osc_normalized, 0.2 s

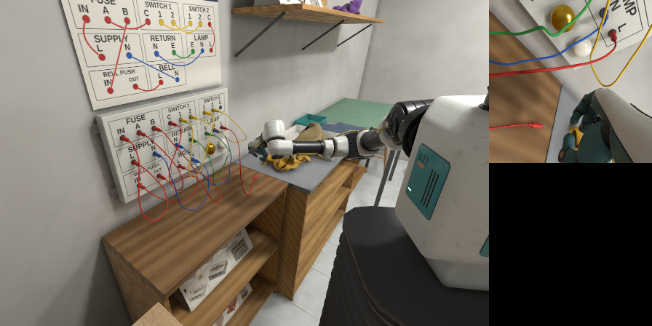R 393 -562 926, -16 -33 -93, 74 -66 11, 6, tips 18 32 105, 18 62 107, 6 44 74, -10 40 66, -21 39 59. Base. Camera 347 386 1404, 10 -88 -47, -99 -12 0

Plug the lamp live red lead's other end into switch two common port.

[-0.021, 0.003, -0.155, -0.139, 0.129, 0.285, 0.81, 0.000, 0.000, 0.000, 0.000, 0.000, 0.000, 0.000, 0.000, 0.000, 0.000, 0.000, 0.000, 0.000, 0.000, 0.000, 0.000, 0.000, 0.000]
